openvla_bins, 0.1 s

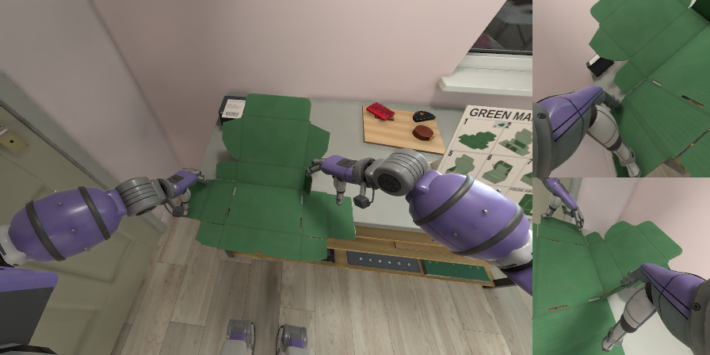R 168 25 582, -4 52 85, -58 -71 40, 96, tips 15 -12 123, 24 105 124, 6 107 125, -10 40 66. L -229 58 654, 1 51 86, -29 82 -49, 96, tips 13 18 119, 24 -106 124, 6 -106 125, -10 -40 66. Base. Head 5 55. Camera 1382, 0 -57 -82

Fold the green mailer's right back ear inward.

127 134 125 128 128 128 255 128 128 128 128 128 128 128 127 128 128 128 128 128 128 128 128 128 128 255 128 128 128 128 128 128 128 128 128 128 128 128 128 128 128 128 128
